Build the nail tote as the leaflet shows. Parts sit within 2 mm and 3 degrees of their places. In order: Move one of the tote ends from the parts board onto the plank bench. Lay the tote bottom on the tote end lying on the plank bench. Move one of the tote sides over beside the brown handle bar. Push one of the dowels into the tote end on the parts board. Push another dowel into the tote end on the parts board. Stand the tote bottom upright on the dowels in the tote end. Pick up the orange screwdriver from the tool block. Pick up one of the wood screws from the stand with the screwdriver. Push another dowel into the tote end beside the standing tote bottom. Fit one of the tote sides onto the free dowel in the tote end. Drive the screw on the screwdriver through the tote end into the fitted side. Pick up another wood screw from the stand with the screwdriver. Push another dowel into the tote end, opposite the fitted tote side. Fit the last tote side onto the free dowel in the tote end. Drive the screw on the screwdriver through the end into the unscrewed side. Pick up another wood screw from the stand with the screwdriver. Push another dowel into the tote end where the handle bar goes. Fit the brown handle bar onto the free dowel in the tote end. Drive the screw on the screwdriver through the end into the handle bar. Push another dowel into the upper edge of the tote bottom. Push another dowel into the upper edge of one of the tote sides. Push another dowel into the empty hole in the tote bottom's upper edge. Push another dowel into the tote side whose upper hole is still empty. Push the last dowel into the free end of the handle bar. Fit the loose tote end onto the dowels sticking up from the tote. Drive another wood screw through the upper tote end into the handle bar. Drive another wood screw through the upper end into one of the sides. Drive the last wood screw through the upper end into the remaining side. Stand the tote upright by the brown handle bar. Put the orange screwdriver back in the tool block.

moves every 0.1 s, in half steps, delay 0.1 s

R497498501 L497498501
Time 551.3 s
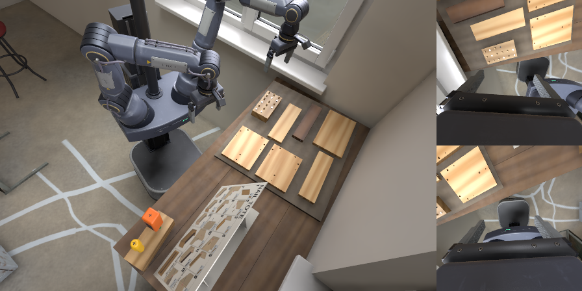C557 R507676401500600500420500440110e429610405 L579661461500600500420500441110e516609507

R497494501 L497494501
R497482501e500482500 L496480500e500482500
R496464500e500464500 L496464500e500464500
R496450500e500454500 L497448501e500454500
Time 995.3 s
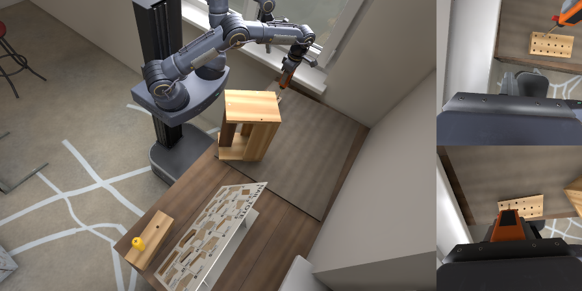C557 R601692475500600500440500420042e527621452 L586690524529594481447499415000e506587542

hold
hold
R496496499
hold
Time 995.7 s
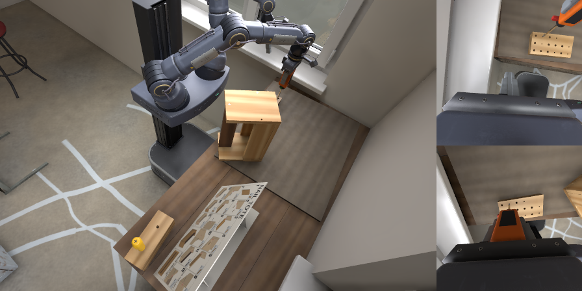C557 R601692475500600500440500420042e527621452 L586690524529594481447499415000e506587542

hold
R496496499
hold
hold
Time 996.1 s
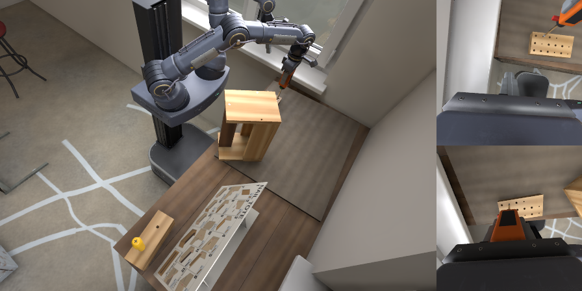C557 R601692475500600500440500420042e527621452 L586690524529594481447499415000e506587542

R496496499
hold
hold
hold
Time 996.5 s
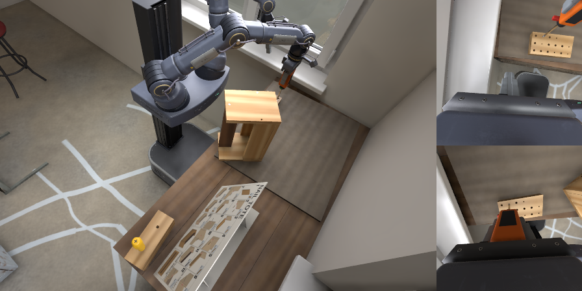C557 R601691475500600500440500420042e527620452 L586690524529594481447499415000e506587542

hold
hold
hold
hold
hold
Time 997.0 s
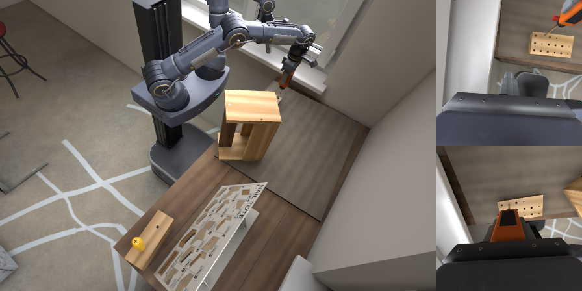C557 R601691475500600500440500420042e527620452 L586690524529594481447499415000e506587542

hold
hold
hold
hold
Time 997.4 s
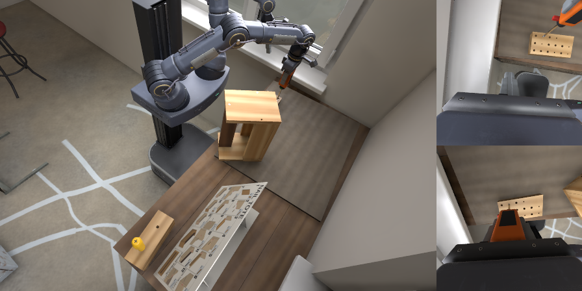C557 R601691475500600500440500420042e527620452 L586690524529594481447499415000e506587542

hold
hold
hold
hold
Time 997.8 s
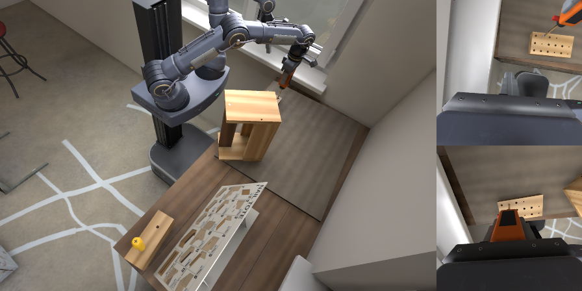C557 R601691475500600500440500420042e527620452 L586690524529594481447499415000e506587542

hold
hold
hold
hold
